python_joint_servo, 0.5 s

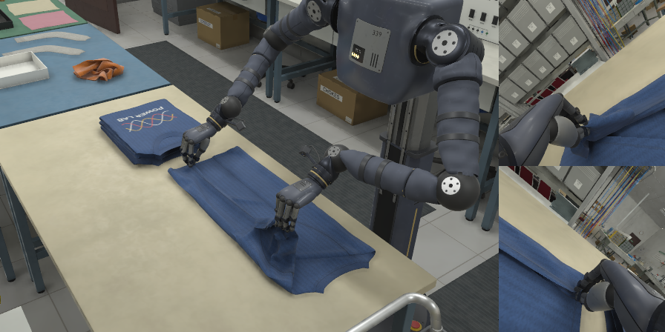R joints -12 57 -26 98 -20 -21 80, 461 -389 831, 33 0 -95, 95 0 33, 0, tips 13 41 124, 21 52 126, 5 51 126, -12 47 121, -28 49 109. L joints 32 37 -82 115 -20 -77 87, 460 94 897, 33 0 -94, -94 1 -33, 0, tips 15 -39 124, 22 -51 126, 2 -47 124, -13 -47 122, -28 -49 109. Torso joints 823. Base. Camera 1155 974 1783, -47 -70 -54, -83 56 0
right.servo_j([-0.216, 1.001, -0.450, 1.719, -0.355, -0.370, 1.390])
right.gripper.move(0.000)
right.move_thumb(0.013, 0.041, 0.124)
right.move_index(0.021, 0.052, 0.126)
right.move_middle(0.005, 0.051, 0.126)
right.move_ring(-0.012, 0.047, 0.121)
right.move_little(-0.028, 0.049, 0.109)
left.servo_j([0.565, 0.643, -1.430, 2.013, -0.344, -1.337, 1.524])
left.gripper.move(0.000)
left.move_thumb(0.015, -0.039, 0.124)
left.move_index(0.022, -0.051, 0.126)
left.move_middle(0.002, -0.047, 0.124)
left.move_ring(-0.013, -0.047, 0.122)
left.move_little(-0.028, -0.049, 0.109)
torso.move(0.823)
base.move(0.000, 0.000, 0.000)

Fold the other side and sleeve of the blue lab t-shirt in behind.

right.servo_j([-0.293, 0.946, -0.363, 1.718, -0.454, -0.337, 1.412])
right.move_thumb(0.021, 0.083, 0.099)
right.move_index(0.019, 0.028, 0.114)
right.move_middle(0.005, 0.036, 0.118)
left.servo_j([0.461, 0.640, -1.509, 1.974, -0.554, -1.338, 1.644])
left.move_thumb(0.021, -0.079, 0.101)
left.move_index(0.018, -0.025, 0.113)
left.move_middle(0.005, -0.039, 0.119)
